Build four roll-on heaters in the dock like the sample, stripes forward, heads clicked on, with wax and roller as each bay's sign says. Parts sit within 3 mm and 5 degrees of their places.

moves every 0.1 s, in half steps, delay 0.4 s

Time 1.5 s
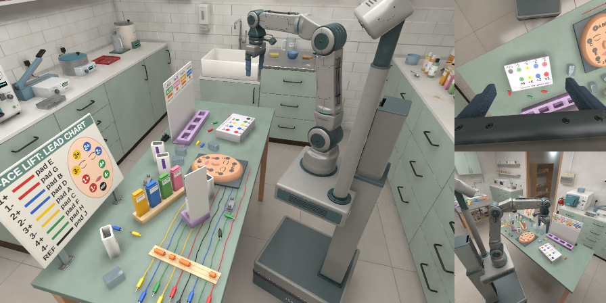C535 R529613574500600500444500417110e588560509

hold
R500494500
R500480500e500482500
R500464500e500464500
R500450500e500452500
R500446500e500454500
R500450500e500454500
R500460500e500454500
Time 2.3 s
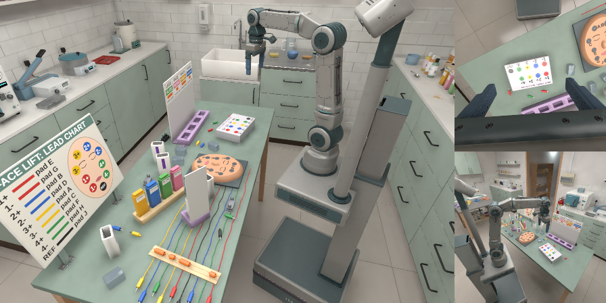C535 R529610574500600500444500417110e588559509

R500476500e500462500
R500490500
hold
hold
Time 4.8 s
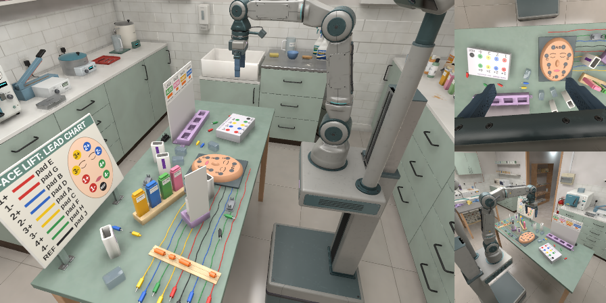C535 R510598533500600500479500402110e589545495

B513500498
B529500495
B545500492
B556499490
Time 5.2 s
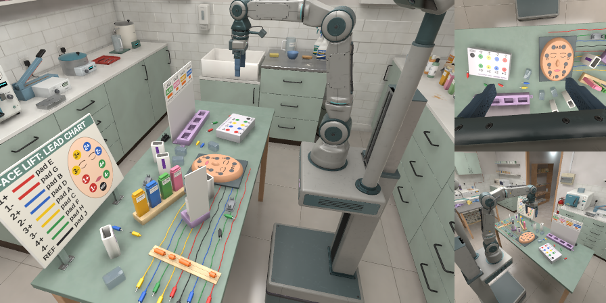C535 R510598534500600500479500402110e589545495

B561499488
B560499488
B554500492
B543500493
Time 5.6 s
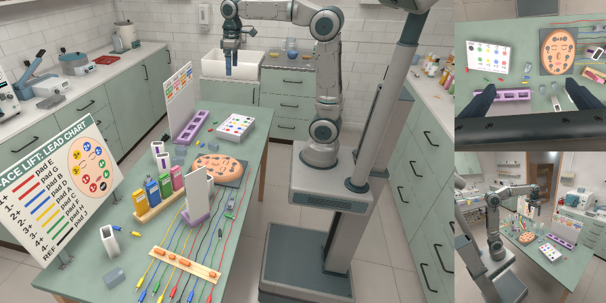C535 R498598538500600500478500403110e580545498

B527500495
hold
hold
hold
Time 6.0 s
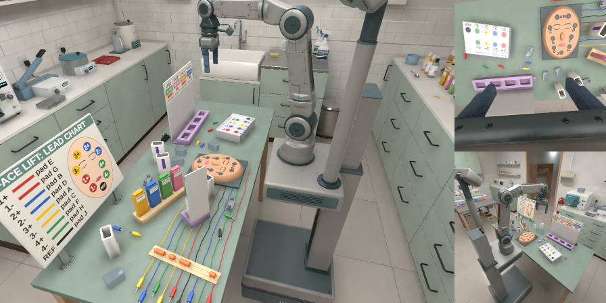C535 R477598547500600500475500403110e557545504

hold
hold
hold
hold
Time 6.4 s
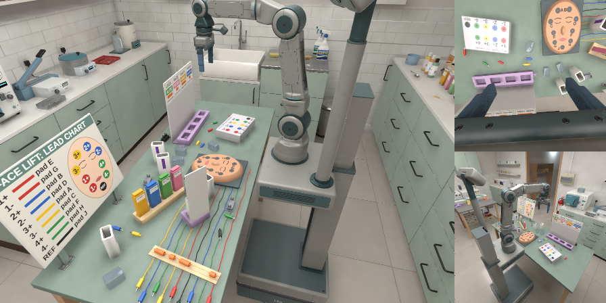C535 R474598548500600500474500403110e551545506

hold
R482510500502502512500
R460520501507506524500
R434532500513510540500
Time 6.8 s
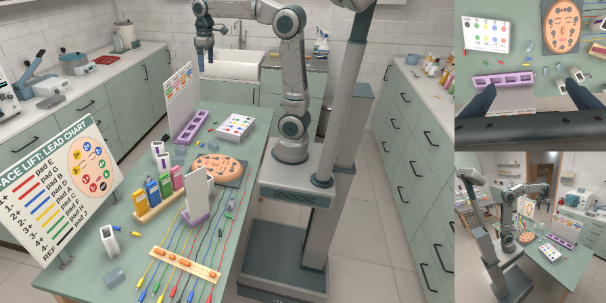C535 R474598548500600500474500403110e551545506

R412540502519512553500
R396548503524514565500
R390550505526516569500
R396544505528516565500
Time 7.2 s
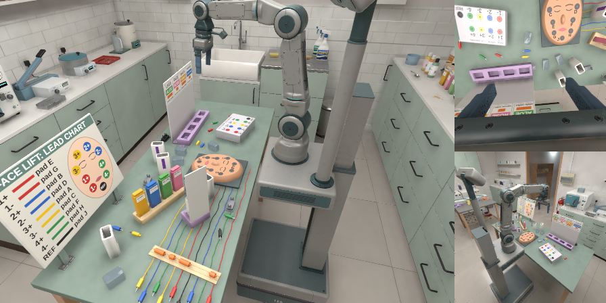C535 R469600548490599503471500404110e552544505

R410536504526514557500
R434526502519510543500
R456518499513506532500
R476508499
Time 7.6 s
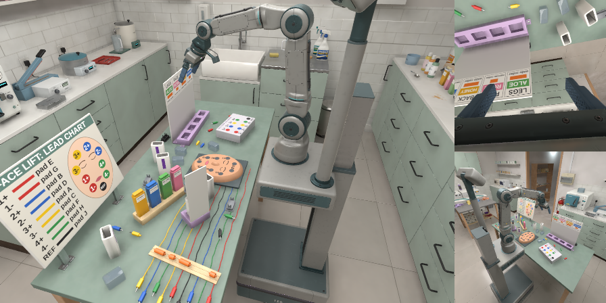C535 R448610549451585521462500408110e556544502

R492502498
R500498502502500502500
hold
hold
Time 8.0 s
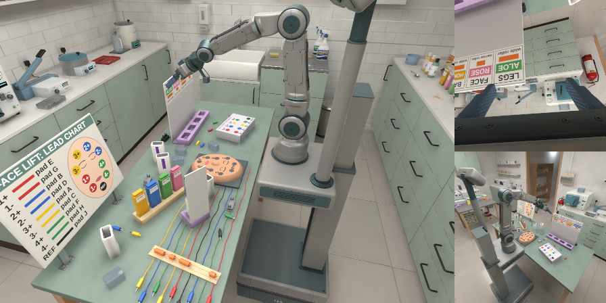C535 R436615549432565533456500410110e554544502

hold
R492516494496510494500
R482534486492522486500
R467558475485538478500
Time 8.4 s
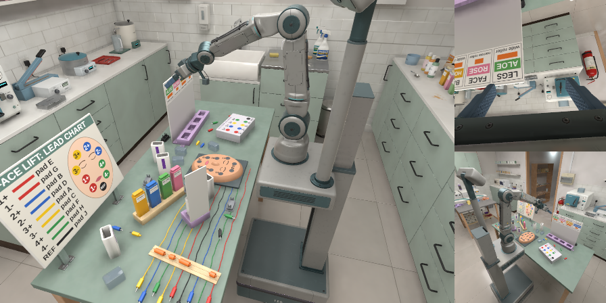C535 R436615549431564534456500410110e554544502

R459574465481550475500
R453592457475560473500
R449602451469564473472
R447610447465564475500
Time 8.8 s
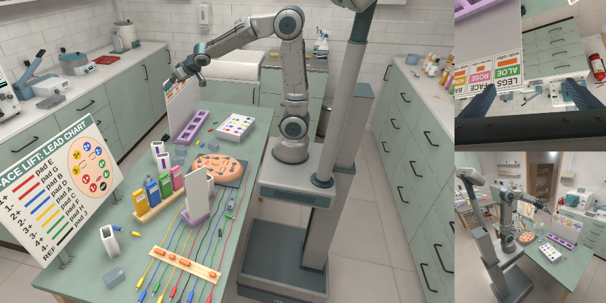C535 R434619547439569538448500415110e550545503

R446612445463564479500
R449614447462560483500
R451614449464556489500
R459608459470546495500
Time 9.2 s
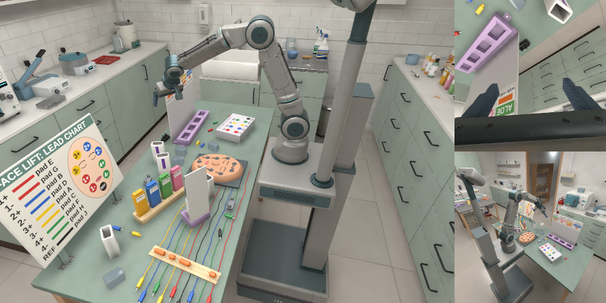C535 R424638539471586542418500443086e526552504

R469598467476534497500
R481574480484520500500
R492550492492510500500
R498524498
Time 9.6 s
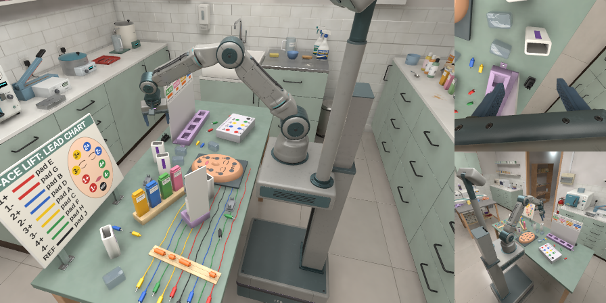C535 R414661528496596526402501482082e501569505

hold
hold
R500498502
hold
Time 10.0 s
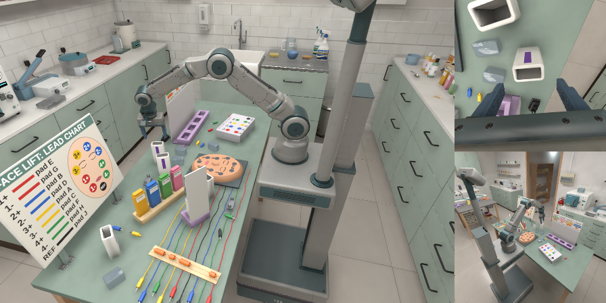C535 R411675524500599517400501495082e491580507

R500510500
R502530500
R504550498500500500489
R504560498
R502556498
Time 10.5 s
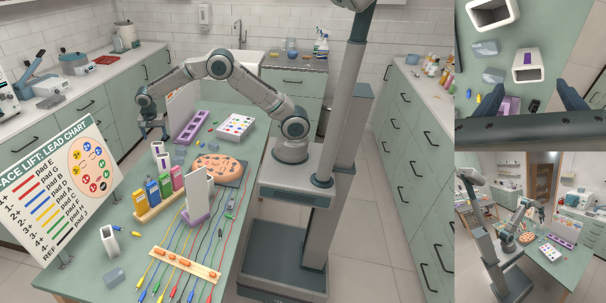C535 R411675525500599517400501495082e491580507

R500546500
R500534500
hold
hold
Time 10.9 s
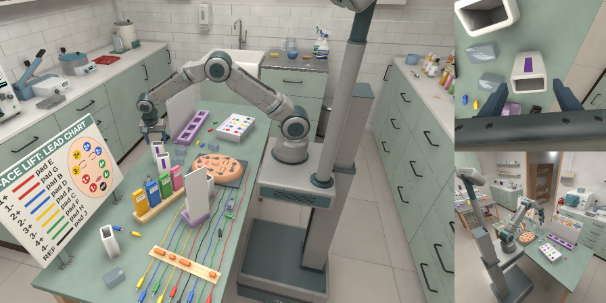C535 R411684524500599517400501495071e489583507

hold
R500500500500500502460
R500500500500500502460
R500500500500500500460
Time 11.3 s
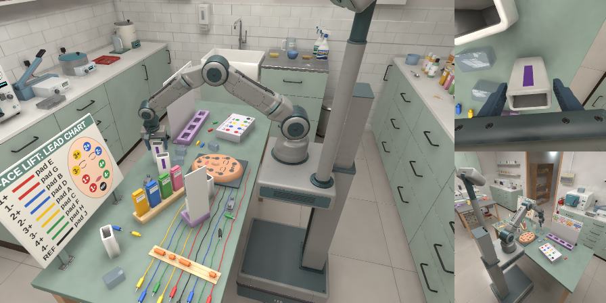C535 R411691524500599517400501495071e487587507

R500500500500500500490
R500500500500500500490
R502500500500500500490
hold
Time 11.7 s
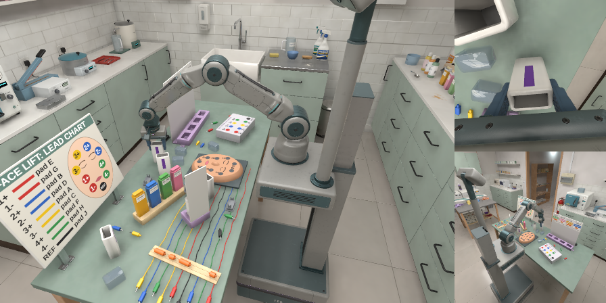C535 R411691524499599517400500495057e487586506

hold
hold
hold
R502476502500498500500
R506450508500494500500
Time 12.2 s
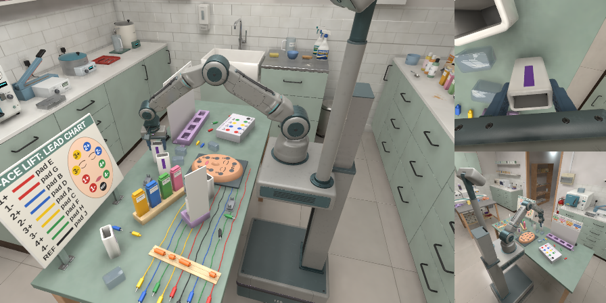C535 R411691524499599517400500495057e487586506

R525422525500482500500
R547414547500468498500
R568420576500452500500e579422554
R579434596500440500500e588428566
R583450610500436500500e588442572
R579462614500436498500
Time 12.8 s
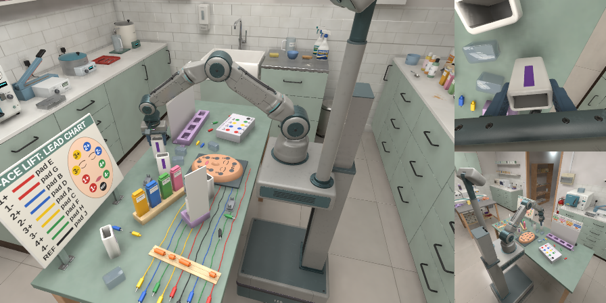C535 R413683526498598517401500489057e491581508

R573472620500436498500
R567478624500438498500
R562486630500442500500
R556490633500446500500
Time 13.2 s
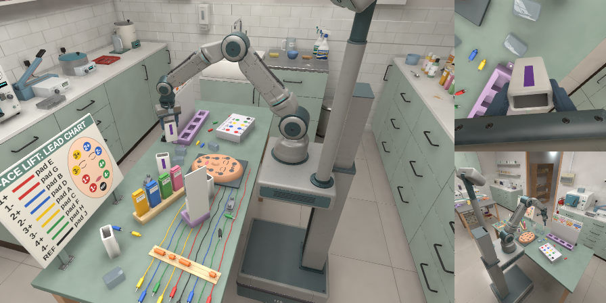C535 R427669544491598515412499453057e508566519

R550496635500452500500
R546500637500456500500e536532587
R540506639500464498500e528544587
R534510641502472500500e518556586
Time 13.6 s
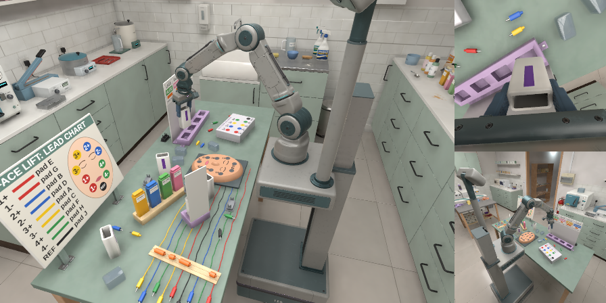C535 R441664568486598510439499421057e521563534

R526516641502482500500
R522522639500490500500
R514530630
R507538612
